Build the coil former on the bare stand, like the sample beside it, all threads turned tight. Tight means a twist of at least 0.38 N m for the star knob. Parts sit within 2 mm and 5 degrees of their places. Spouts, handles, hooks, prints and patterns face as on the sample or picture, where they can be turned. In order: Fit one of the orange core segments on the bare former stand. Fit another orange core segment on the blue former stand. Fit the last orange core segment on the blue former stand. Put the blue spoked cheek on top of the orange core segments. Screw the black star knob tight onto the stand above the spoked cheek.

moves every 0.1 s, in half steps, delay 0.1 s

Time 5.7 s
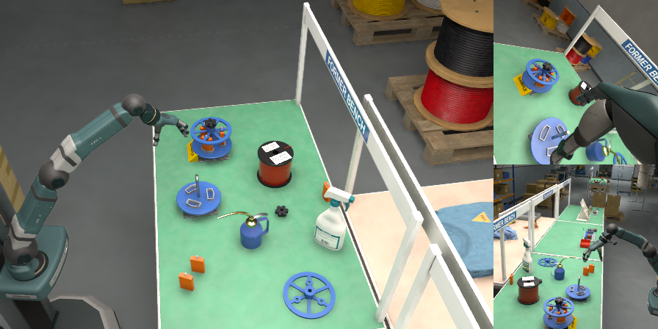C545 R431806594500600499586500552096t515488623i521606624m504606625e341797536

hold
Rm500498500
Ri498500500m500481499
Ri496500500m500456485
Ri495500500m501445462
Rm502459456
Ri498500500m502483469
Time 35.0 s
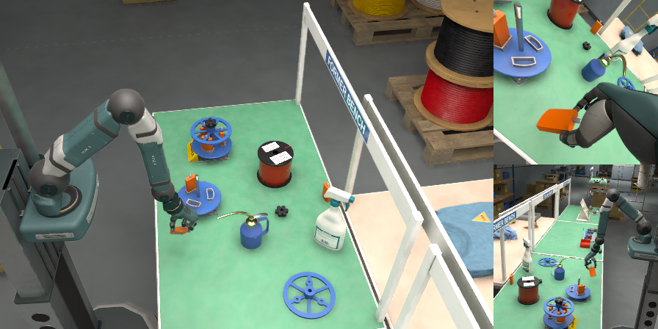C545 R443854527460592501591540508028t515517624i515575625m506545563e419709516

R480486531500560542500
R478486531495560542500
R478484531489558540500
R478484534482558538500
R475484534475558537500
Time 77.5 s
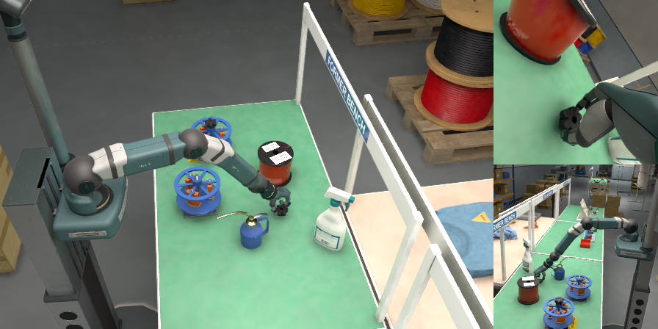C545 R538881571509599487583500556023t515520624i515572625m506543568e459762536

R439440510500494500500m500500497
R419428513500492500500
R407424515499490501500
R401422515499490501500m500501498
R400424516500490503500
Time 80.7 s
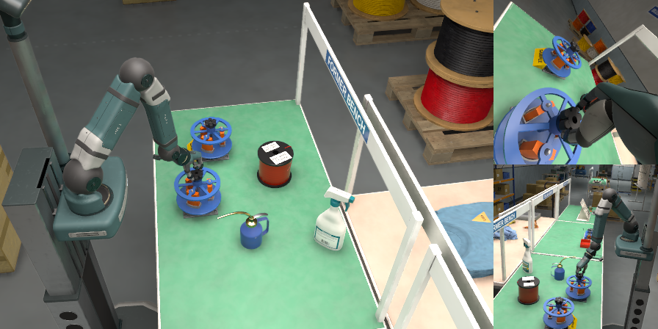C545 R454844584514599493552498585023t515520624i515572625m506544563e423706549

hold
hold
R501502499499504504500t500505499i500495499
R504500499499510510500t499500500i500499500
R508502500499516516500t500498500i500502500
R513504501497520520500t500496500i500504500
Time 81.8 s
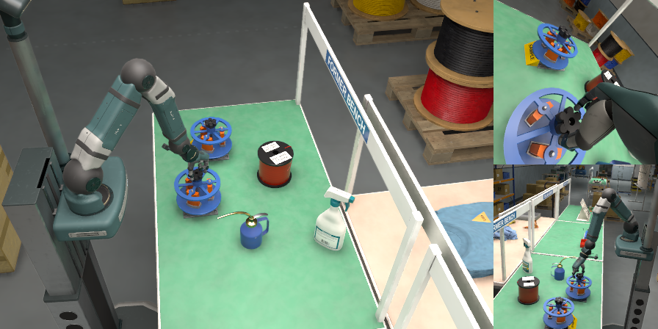C545 R456845585491599488568515572037t515511624i515581625m506544568e424706547

R486502520499496501500m500500504
R483500534500492500500
R489500545500490500500t503502501
R507500547t504504501
R527500541t504506501
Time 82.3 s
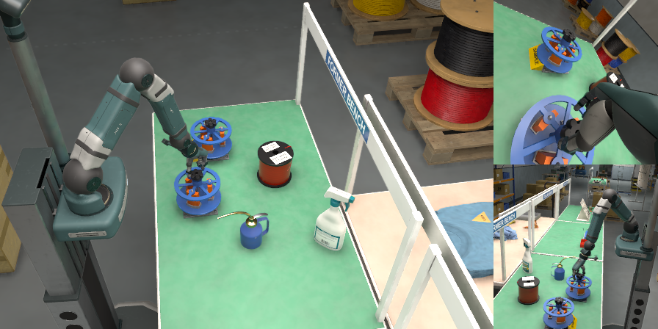C545 R454845592489598487565517574041t513506624i515581625m506544574e422707551

R543500525501504499500t502509500
R551500505501508499500t498509500
R548500485500510500500t495508500
R538500467500510500500t494505499
R521502456500510500500t493502499
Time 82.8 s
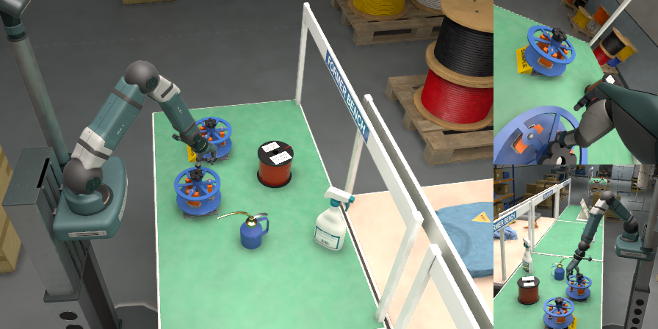C545 R465845596488598488569517570032t520515625i515581625m506544574e427710550

R504502450500508500500t494499499
R485502452t495495500
R469500461t496493500
R455500478500496500500t499490501
R448502499500492500500t502490501
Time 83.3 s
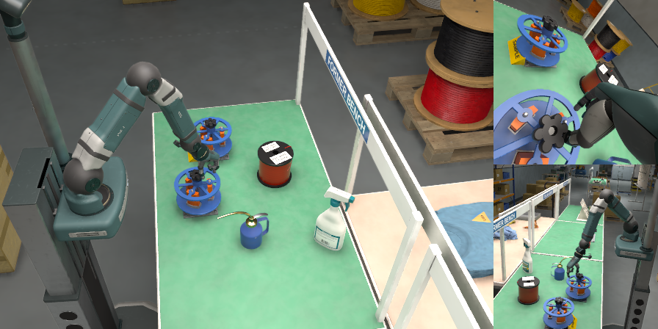C545 R464845585487599488572517567028t510519623i515581625m506544574e427707546

R455502520500488500500t505492501
R465500536500488500500t507495501
R481500545500490500500t508498501
R499500550500492500500t508502500
R520500542500498500500t506505500
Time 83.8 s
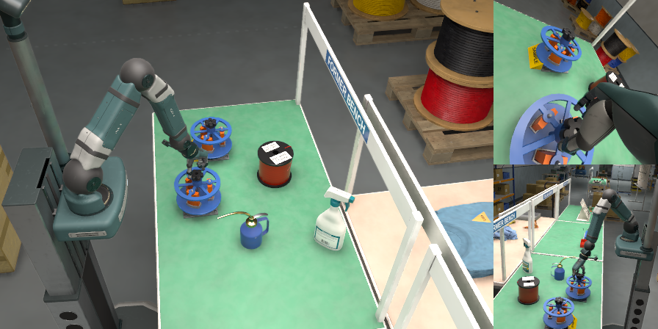C545 R454846591489599487565517574043t512505624i515581625m506544574e423707550

R537500531500502500500t504507500
R547500512500506500500t501508500
R549500493500510500500t497509500
R541500473500512500500t495507500
R528502457501510499500t494504500
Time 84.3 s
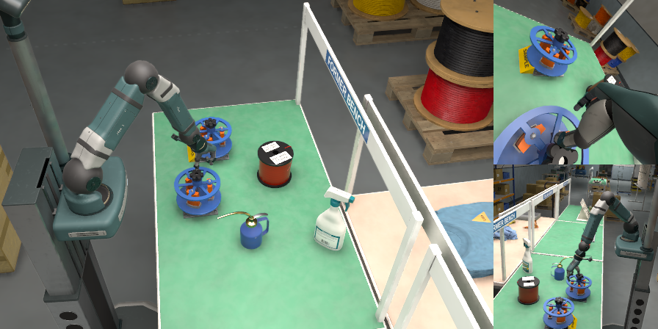C545 R464846596488598487568518571035t522513624i515581625m506544574e427710550

R510502450501508499500t492500500
R491502449500506500500t492497500
R471502458t494494500
R456502471500496500500t497492500
R448502491500492500500t500490500
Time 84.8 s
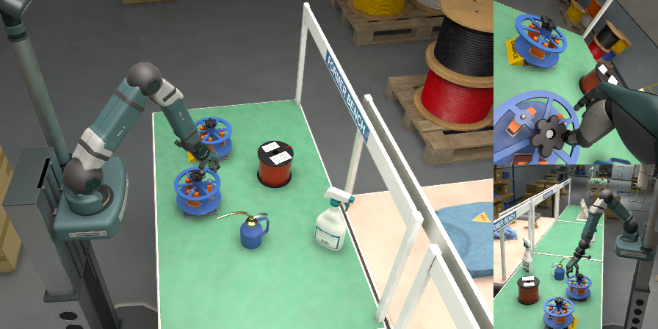C545 R465846586488599489573517567028t512520624i515581625m506544574e428708547

R449502512500490500500t505490501
R462500530499488501500t507494501
R475500543499488501500t509497501
R493500547500492500500t508501501
R513500547t507504500
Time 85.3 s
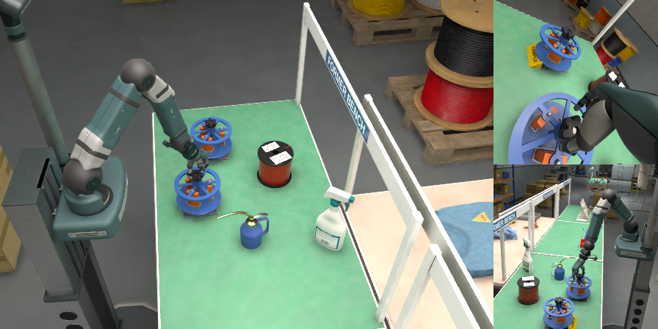C545 R454846591489598487565517574043t513504624i515581625m506544574e423708551

R531500534t504507500
R544500518500504500500t502509500
R548500497500508500500t498509500
R544502478500510500500t496508500
R531502463500510500500t494505500
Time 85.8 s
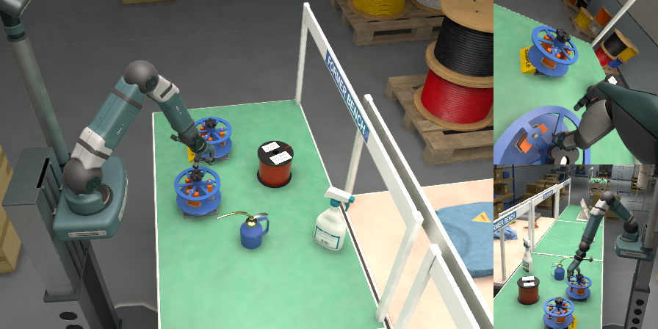C545 R462846597488598487567517572037t523510624i515581625m506544574e426710552

R517502452500510500500t493502500
R497502449500508500500t492498500
R477502452t493495500
R460502466500498500500t495492500
R449502483500494500500t499490501
